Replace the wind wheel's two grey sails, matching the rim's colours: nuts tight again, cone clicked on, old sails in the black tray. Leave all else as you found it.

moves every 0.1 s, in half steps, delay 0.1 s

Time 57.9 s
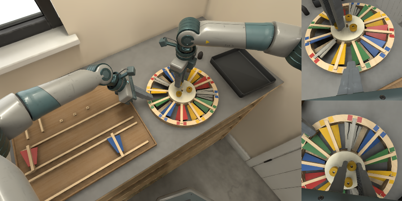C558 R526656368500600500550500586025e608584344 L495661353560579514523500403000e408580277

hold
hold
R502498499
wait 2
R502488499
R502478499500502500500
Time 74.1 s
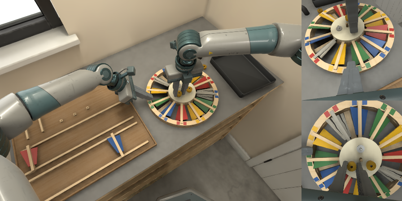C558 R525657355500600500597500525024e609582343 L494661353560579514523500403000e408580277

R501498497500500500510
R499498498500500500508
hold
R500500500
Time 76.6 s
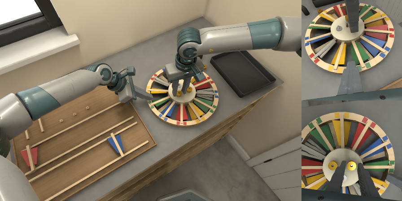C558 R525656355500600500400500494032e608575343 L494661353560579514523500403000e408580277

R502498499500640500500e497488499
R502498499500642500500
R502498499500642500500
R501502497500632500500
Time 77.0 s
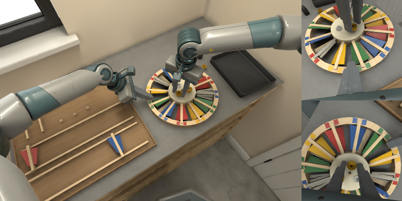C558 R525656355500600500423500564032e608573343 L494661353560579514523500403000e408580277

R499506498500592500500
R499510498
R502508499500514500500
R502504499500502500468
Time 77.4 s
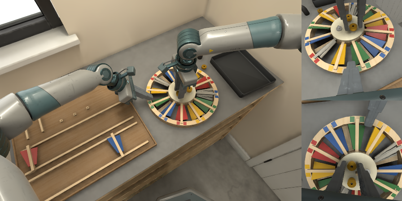C558 R525657355500600500474500596032e607573343 L494661353560579514523500403000e408580277

hold
hold
hold
R502500499500492500500
R502500499500454500500
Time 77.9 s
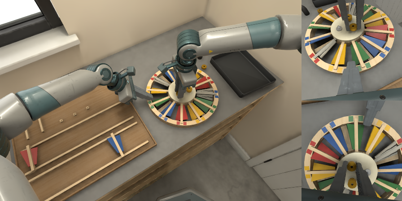C558 R525657355500600500475500597024e607573343 L494661353560579514523500403000e408580277

R502500499500408500500e498506501
R502500499500374500500
R502500499500362500500
R502500499500360500500
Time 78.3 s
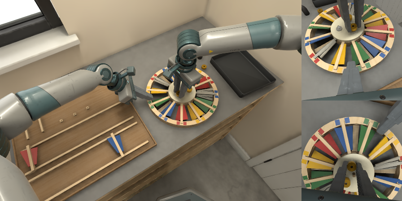C558 R525657355500600500428500569024e608574343 L494661353560579514523500403000e408580277

R500500500500360500500
R500500500500360500500
R500500500502360499500e498508501
R500500500502360499500
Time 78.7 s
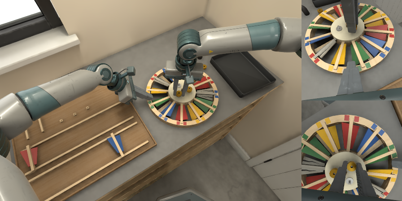C558 R525657355500600500400500502024e608576343 L494661353560579514523500403000e408580277

R500500500502360499500
R500500500500360500500
R500500500500360500500
R500500500500360500500e498508501
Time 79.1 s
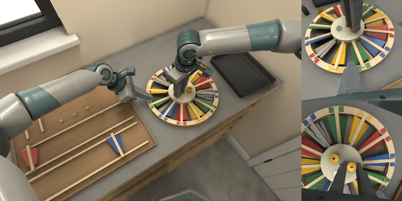C558 R525657355500600500433500426024e608577343 L494661353560579514523500403000e408580277

R500500500500360500500
R499500498500358500500
R499500498500358500500
R499500498500360500500
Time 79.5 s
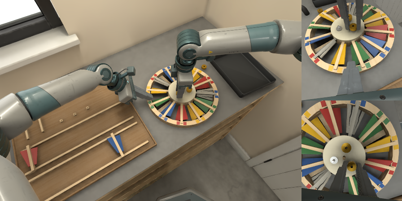C558 R525657355500600500512500401024e608579343 L494661353560579514523500403000e408580277

R499500498500360500500e498508501
R499500498500360500500
R499500498500360500500
R499500498500360500500
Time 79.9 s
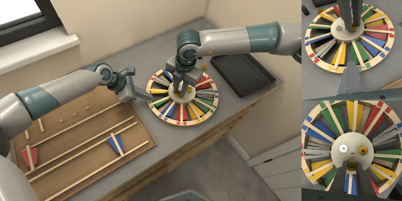C558 R525657355500600500589500454024e609580343 L494661353560579514523500403000e408580277

R499500498500366500500
R499500498500406500500
R501500497500452500500e494498501
hold
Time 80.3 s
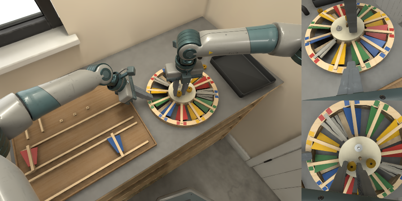C558 R525657355500600500598500522024e609581343 L494661353560579514523500403000e408580277

hold
hold
R501500497500500500510
R501500497500500500508
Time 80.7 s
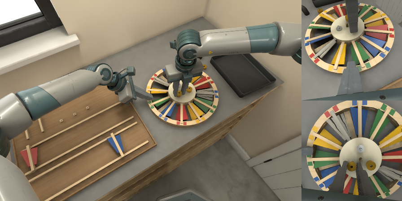C558 R525657355500600500597500525024e609580343 L494661353560579514523500403000e408580277

hold
R500498500
hold
R500492500
R502488499500508500500
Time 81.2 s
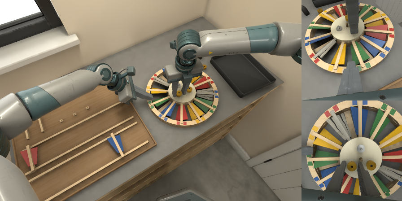C558 R525657355500600500597500525032e609580343 L494661353560579514523500403000e408580277

R502488499500548500500
R502494499500592500500
R499498498500626500500
R499500498500636500500
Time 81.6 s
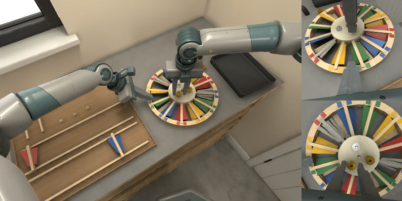C558 R525656355500600500600500491032e609580343 L494661353560579514523500403000e408580277

R501500497500640500500e496494500
R502498499500640500500
R502498499501640502500
R500498500501640502500
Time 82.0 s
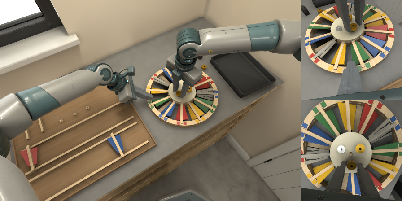C558 R525656355500600500559500419032e608579343 L494661353560579514523500403000e408580277

R502500499501640502500e496492500
R502498499498640501500
R502498499500640500500
R499498498500640500500
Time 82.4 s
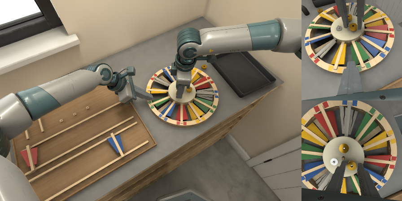C558 R525656355500600500478500403032e608577343 L494661353560579514523500403000e408580277

R499500498500640500500
R499500498500640500500e497490499
R502500499500642500500
R502498499500640500500
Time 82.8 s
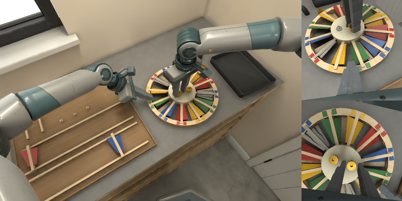C558 R525656355500600500412500453032e608576343 L494661353560579514523500403000e408580277

R502498499500640500500
R500498500500640500500
R502498499500640500500e493486499
R501498497500640500500
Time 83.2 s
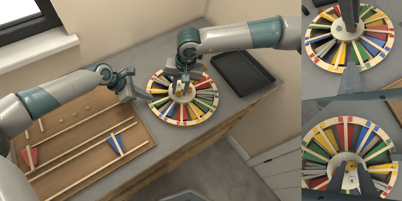C558 R525656355500600500411500546032e608573343 L494661353560579514523500403000e408580277

R501498497500640500500
R502500499500632500500
R500506500500594500500
R500510500
